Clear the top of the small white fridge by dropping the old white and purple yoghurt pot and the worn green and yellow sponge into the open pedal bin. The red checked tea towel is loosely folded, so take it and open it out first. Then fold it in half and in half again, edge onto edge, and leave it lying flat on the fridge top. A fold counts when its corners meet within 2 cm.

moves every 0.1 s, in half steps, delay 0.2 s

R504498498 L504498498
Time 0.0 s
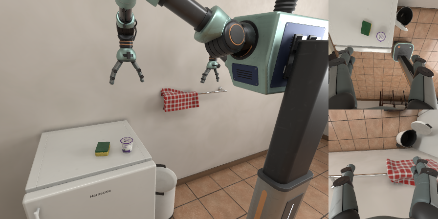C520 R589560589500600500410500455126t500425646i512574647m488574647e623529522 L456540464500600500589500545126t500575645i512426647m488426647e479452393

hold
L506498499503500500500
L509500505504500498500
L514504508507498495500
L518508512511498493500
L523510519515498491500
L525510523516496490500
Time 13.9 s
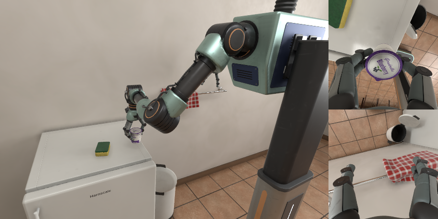C520 R589569590480598497406480472126t500425646i512574647m488574647e631535522 L466612464500600501576500565050t500536646i512470646m488467647e501555391

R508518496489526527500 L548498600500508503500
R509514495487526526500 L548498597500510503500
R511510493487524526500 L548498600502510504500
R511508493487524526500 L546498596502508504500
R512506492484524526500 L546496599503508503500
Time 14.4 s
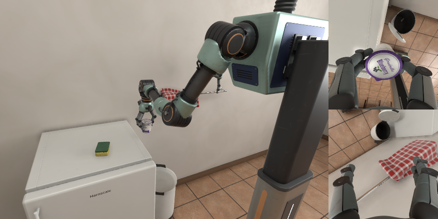C520 R590575590455589494411455499126t500425646i512574647m488574647e644543520 L479611493498600501581501558050t500536646i512470646m488467647e519564425

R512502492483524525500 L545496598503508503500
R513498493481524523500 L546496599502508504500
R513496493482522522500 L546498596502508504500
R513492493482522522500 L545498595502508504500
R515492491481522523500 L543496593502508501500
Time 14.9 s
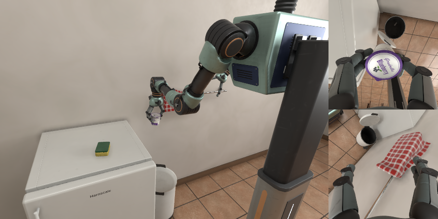C520 R593576588435576494426438526126t500425646i512574647m488574647e656547517 L491611520495600502585503552050t500536646i512470646m488467647e530557449

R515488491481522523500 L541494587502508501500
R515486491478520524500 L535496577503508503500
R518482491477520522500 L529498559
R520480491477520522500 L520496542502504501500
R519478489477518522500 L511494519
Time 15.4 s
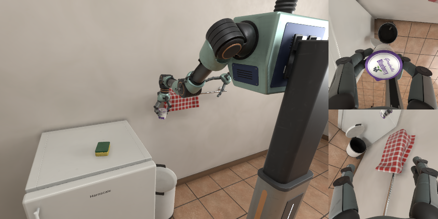C520 R596573587420559495447432551126t500425646i512574647m488574647e666550513 L501611543493600503589505546050t500536646i512470646m488467647e532541467

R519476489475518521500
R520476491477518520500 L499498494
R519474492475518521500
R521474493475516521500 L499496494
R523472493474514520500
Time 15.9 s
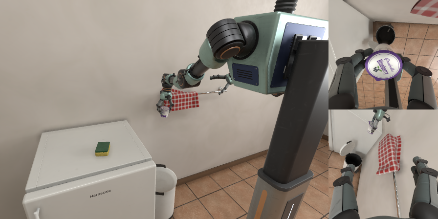C520 R602567586410543499470438572126t500425646i512574647m488574647e676551509 L503611548492600504589505544050t500536646i512470646m488467647e531536470

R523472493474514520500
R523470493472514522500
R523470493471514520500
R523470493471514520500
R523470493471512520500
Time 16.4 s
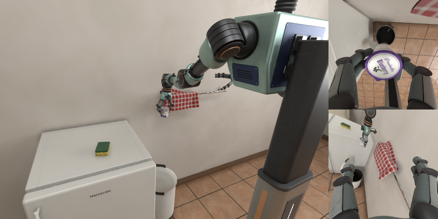C520 R607561585404527503490453587126t500425646i512574647m488574647e684550506 L503611548493600504589505544050t500536646i512470646m488467647e531536470

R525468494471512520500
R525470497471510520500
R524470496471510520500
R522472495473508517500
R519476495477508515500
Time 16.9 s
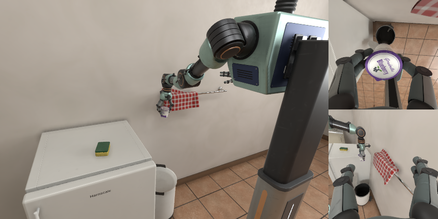C520 R614552585401509510508481598126t500425646i512574647m488574647e693548501 L503611548493600504589505545050t500536646i512470646m488467647e531536470

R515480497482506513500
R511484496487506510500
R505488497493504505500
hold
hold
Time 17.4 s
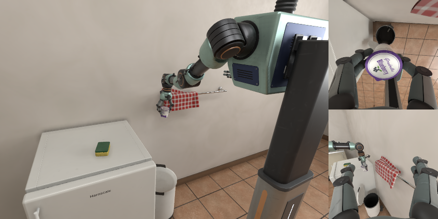C520 R619547585401500515515499599126t500425646i512574647m488574647e698546499 L503611548493600504589505545050t500536646i512470646m488467647e531536470

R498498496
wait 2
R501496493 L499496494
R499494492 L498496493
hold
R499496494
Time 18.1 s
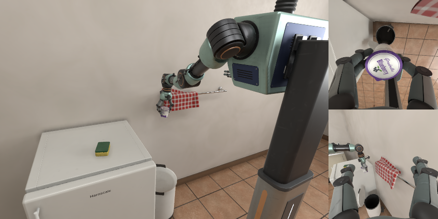C520 R619547585401499515515500599126t500425646i512574647m488574647e699546498 L503611548493600504589505544050t500536646i512470646m488467647e531536470

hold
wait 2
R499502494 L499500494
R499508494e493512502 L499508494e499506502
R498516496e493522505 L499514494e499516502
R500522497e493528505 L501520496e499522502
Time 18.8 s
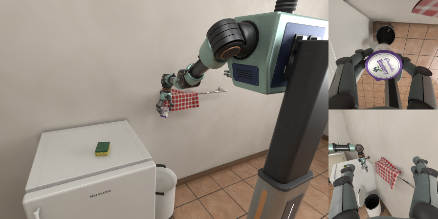C520 R619548584401499515515500599126t500425646i512574647m488574647e699547498 L503612547492600504589505545050t500536646i512470646m488467647e531537470

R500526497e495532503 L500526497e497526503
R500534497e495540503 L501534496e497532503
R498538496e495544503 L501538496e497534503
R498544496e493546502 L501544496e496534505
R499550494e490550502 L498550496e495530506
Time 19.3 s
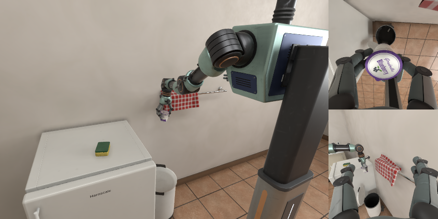C520 R619557584401499515515500599126t500425646i512574647m488574647e699555498 L503621547493600504589505545050t500536646i512470646m488467647e531546470

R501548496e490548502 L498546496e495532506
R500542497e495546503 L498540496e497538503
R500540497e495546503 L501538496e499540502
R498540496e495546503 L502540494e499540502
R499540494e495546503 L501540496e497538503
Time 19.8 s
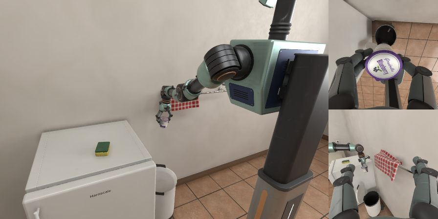C520 R619569584401499515515500599126t500425646i512574647m488574647e698567498 L503633547493600504589505545050t500536646i512470646m488467647e531557470

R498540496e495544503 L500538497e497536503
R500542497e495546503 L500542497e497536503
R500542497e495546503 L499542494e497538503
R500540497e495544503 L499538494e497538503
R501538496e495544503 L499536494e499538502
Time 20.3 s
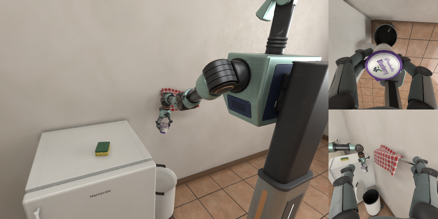C520 R618581584401499515515500599126t500425646i512574647m488574647e698579498 L503645547493600504589505545050t500536646i512470646m488467647e531568471

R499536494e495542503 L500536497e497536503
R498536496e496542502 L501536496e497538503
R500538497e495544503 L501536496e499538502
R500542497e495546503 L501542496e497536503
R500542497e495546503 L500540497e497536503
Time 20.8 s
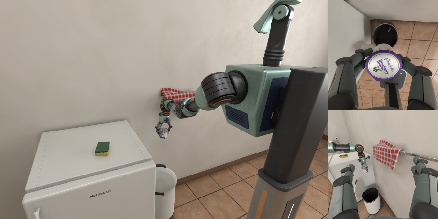C520 R618592584401499515515500599126t500425646i512574647m488574647e698590498 L503656547493600504589505545050t500536646i512470646m488467647e531579470

R500538497e495544503 L500536497e497538503
R500540497e495544503 L498540496e497538503
R499540494e496544502 L499540494e497538503
R498538496e496544502 L501538496e499538502
R500538497e496544502 L501536496e499540502
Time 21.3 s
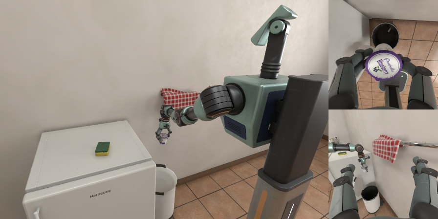C520 R619604584401499515515500599126t500425646i512574647m488574647e698602498 L503667547492600504589505545050t500536646i512470646m488467647e531590471

R500540497e495544503 L501540496e497538503
R500538497e495542503 L500538497e497534503
R500536497e496542502 L500536497e497536503
R500538497e496542502 L500536497e497538503
R501542496e496546502 L501540496e497540503
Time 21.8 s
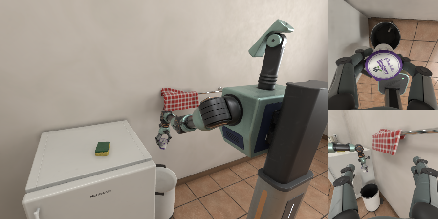C520 R619614584401499515515500599126t500425646i512574647m488574647e698612498 L503678547492600504589505545050t500536646i512470646m488467647e531601471

R498542496e496546502 L500540497e499540502
R500542497e495546503 L500542497e497540503
R500540497e495546503 L500540497e499542502
R500540497e496544502 L498540496e499540502
R498538496e496544502 L499538494e499538502
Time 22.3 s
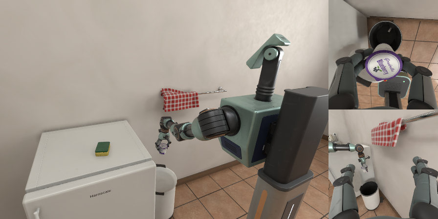C520 R619626584401499515515500599126t500425646i512574647m488574647e698624498 L503690547493600504589505545050t500536646i512470646m488467647e531613471

R500538497e496542502 L501538496e499536502
R500540497e496544502 L500538497e499538502
R500540497e496546502 L500538497e499540502
R500540497e496544502 L500538497e499538502
R500536497e497542503 L501536496e499538502
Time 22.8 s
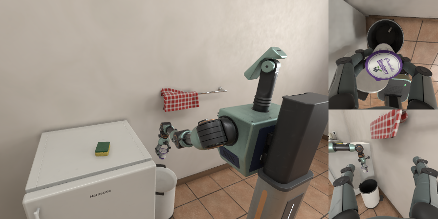C520 R618637584401499515515500599126t500425646i512574647m488574647e698636498 L503701547492600504589505545050t500536646i512470646m488467647e531625470

R500532497e497540503 L500532497e500542500
R500524497e500538503 L500526497e501542498
R500518497e499528504 L500518497e500530500
R500512497e496518502 L501510496e499512502
Re496508502 L500504497e497500503
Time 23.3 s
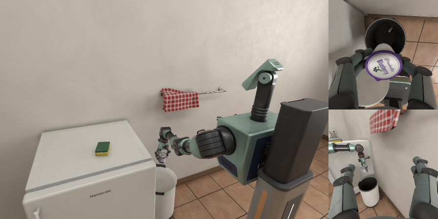C520 R619646584401499515515500599126t500425646i512574647m488574647e699645499 L503710547493600504589505545050t500536646i512470646m488467647e531636470

hold
hold
hold
R500504497 L500500497
R500512497e496516502 L500510497e499510502
R500524497e496530502 L501524496e499526502
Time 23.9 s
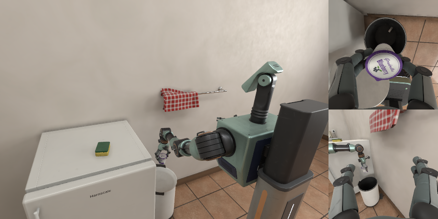C520 R619647584401499515515500599126t500425646i512574647m488574647e699646499 L503711547492600504589505544050t500536646i512470646m488467647e531636470

R500536497e496540502 L501538496e499538502
R500546497e493546502 L501544498e497534503
R500552497e492550501 L500550497e495532506
R500548497e493548502 L500548497e496534505
R500540497e496544502 L498540499e497538503
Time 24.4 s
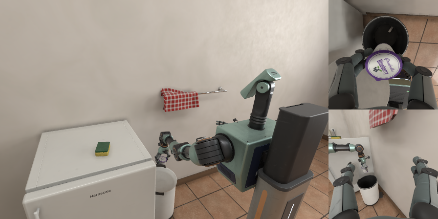C520 R619658584401499515515500599126t500425646i512574647m488574647e698656498 L503722547493600503589505544050t500536646i512470646m488467647e531645471

R500538497e496544502 L500538497e499542502
R500538497e496544502 L500538497e499540502
R500540497e496546502 L501540496e499540502
R500540497e496544502 L501540498e499540502
R500542497e496546502 L501540498e499540502
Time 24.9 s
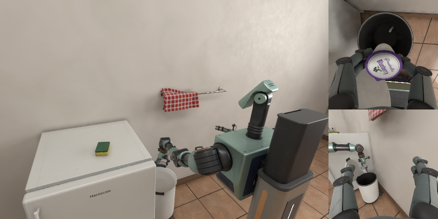C520 R619669584401499515515500599126t500425646i512574647m488574647e698667498 L503733547493600504589505545050t500536646i512470646m488467647e531656471

R500544497e496546502 L500542497e499540502
R500540497e495544503 L500538497e499538502
R500538497e496544502 L500538497e499538502
R500538497e496544502 L500538497e499540502
R498534499e497542503 L500534497e500544500
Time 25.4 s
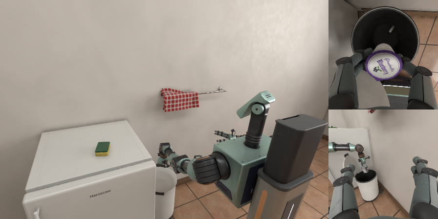C520 R619681584401499515515500599126t500425646i512574647m488574647e698679498 L503745547492600504589505545050t500536646i512470646m488467647e531667471

R498522499e502536504 L500522497e503544497
R500508497
L501500498
hold
hold
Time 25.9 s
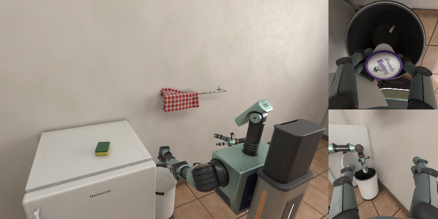C520 R618686584401499515515500599126t500425646i512574647m488574647e699685499 L503750547492600504589505544050t500536646i512470646m488467647e531676470

hold
Lt500492498i500506499m500506499
Lt500497500i500502500m500503500
Lt500501500i500499500m500499500
Lt500502500i500498500m500498500
Lt500503500i500497500m500497500
